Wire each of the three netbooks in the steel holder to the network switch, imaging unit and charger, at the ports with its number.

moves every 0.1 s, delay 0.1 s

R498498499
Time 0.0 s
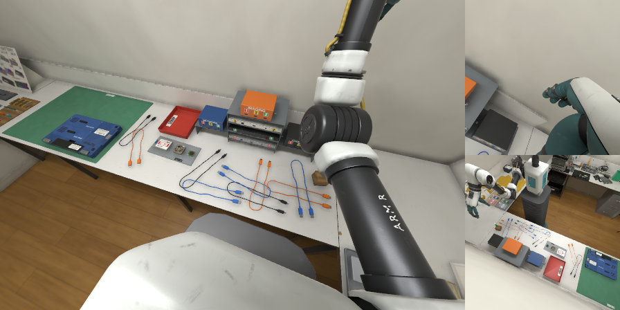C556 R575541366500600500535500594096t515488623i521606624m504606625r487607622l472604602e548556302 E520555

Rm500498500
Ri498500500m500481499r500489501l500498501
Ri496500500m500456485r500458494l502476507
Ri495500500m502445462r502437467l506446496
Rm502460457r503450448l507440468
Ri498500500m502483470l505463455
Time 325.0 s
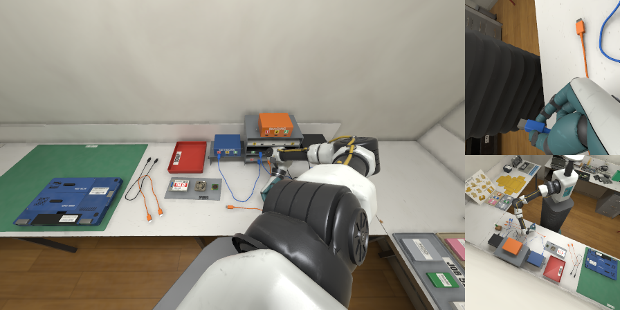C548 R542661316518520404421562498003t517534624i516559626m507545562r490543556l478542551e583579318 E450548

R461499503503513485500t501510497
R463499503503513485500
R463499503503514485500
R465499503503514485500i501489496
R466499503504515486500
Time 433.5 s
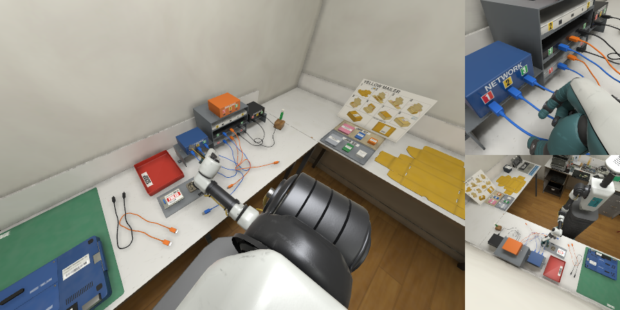C548 R462658380443577527542499591016t515525624i515569625m506543574r490540566l478539559e534633283 E450548

R510506468499481500500
R510506466499481500500
R510506465499481500500
R511507465499480501500
R511507465500481501500
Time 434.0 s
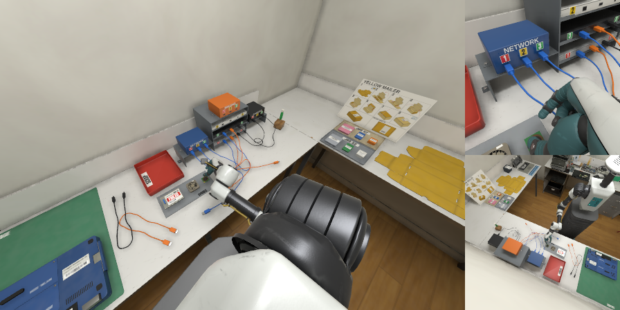C548 R467661364437578508513501599016t515525624i515569625m506543574r490540566l478539559e550630277 E450548

R511506465500480501500
R511505466500480501500
R511505467500480501500
R512506467501481500500
R513506468501481500500
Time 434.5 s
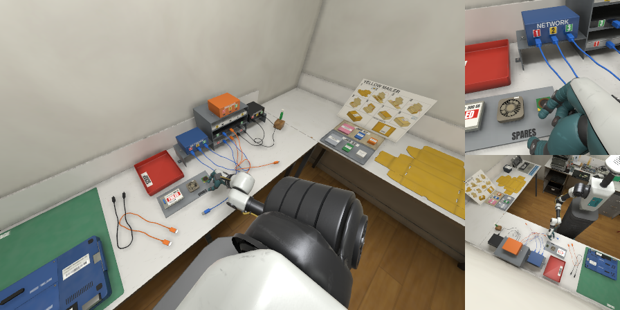C548 R474665344438576484475500597016t515525624i515569625m506543574r490540566l478539559e571620275 E450548

R513507470500481500500
R511509475500482499500
R508512480500485499500
R505513486500490499500
R502513492500495499500
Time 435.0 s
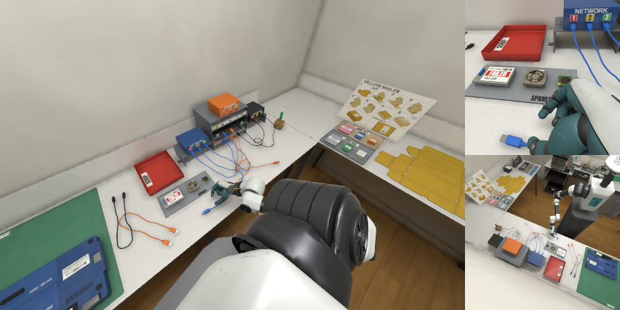C548 R479670331445577468450499586016t515525624i515569625m506543574r490540566l478539559e580612278 E450548

R499509496500498499500
R498504499
hold
hold
hold
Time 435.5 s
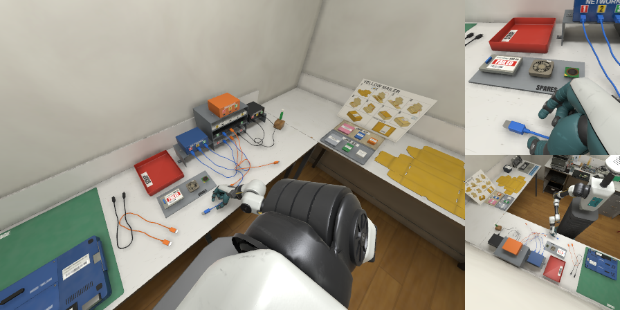C548 R480674329447578466446500584016t515525624i515569625m506543574r490540566l478539559e579613277 E450548

hold
hold
R497500500
hold
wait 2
R492504496
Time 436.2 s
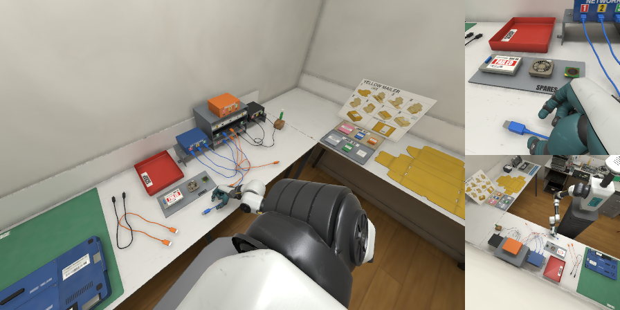C548 R480674329447578466446500584016t515525624i515569625m506543574r490540566l478539559e579614277 E450548

R485509493500501500500
R481512491500503500500
R482512491
R485512492
R489511495
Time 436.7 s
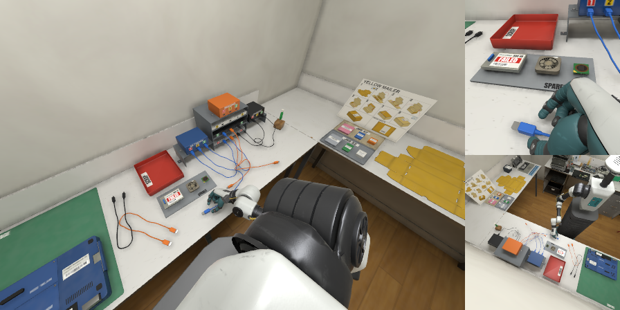C548 R474679326446577467448500585016t515525624i515569625m506543574r490540566l478539559e570621268 E450548

R494510497
R496507499
hold
hold
hold
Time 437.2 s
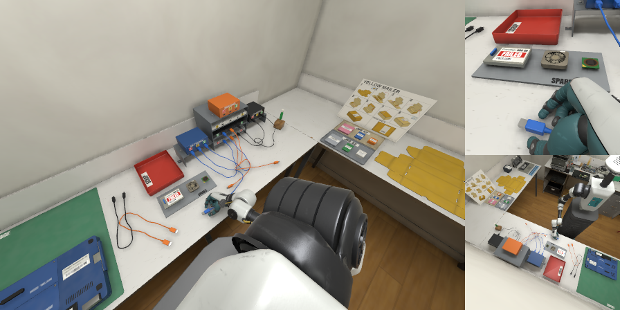C548 R471683325446578467448500585016t515525624i515569625m506543574r490540566l478539559e565625265 E450548

Rt500504500i500495500
hold
Rt499505500i500495500
Rt499504500i500495500
Rt499504500i500495500
Rt499504500i500494500
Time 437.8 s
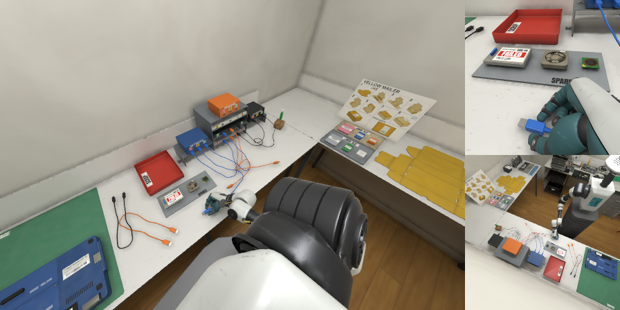C548 R471683325446578467448500585008t516530624i515562626m506543574r490540566l478539559e565624265 E450548

Rt500505500i501494500
Rt499503500i500498500
Rt500506498i501494498
Rt500511496i502489496m500500497r500500497l501500498
Rt500513495i502487495
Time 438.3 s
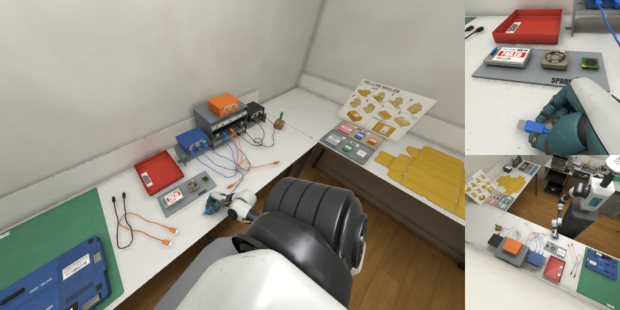C548 R471683325446578467448500585004t516532625i516558626m506543574r490540566l478539559e565624265 E450548

Rt500508497i501493497m500500497r500500497l501500497
R498498500t500506498i501495498m500500497r500500497
R499495500m500500497r500500497l500500498
R499494500m500500497r500500497l500500498
R499496499t500506499m500500497r500501498l500501498
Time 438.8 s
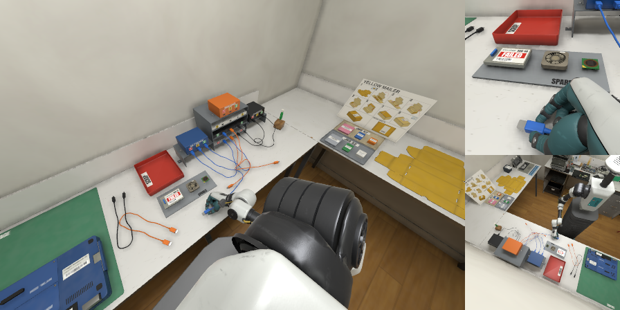C548 R471682325446578467448500585004t516533624i516558625m506544569r490540561l479540555e565624265 E450548

R498498499500501500500
hold
R499499500m500500499r499501499l500501499
hold
R500495501500501500500t501510497i501490497m500501499r500501499
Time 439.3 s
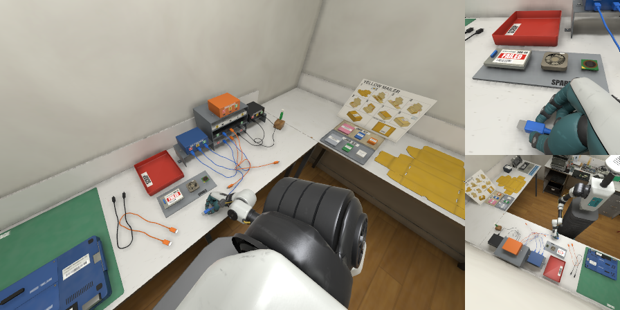C548 R471682325446578468449500586004t515532624i516558625m506544566r490541559l478541553e565624265 E450548

R501486503500504499500t501512496i501489496m500501498r500501498l500500499
R503474506500508499500i502488496m500501498l500500498
R504462510500512498500m500500498r500501498
R505455514500515498500
R505453518501516498500t501515496i502485495
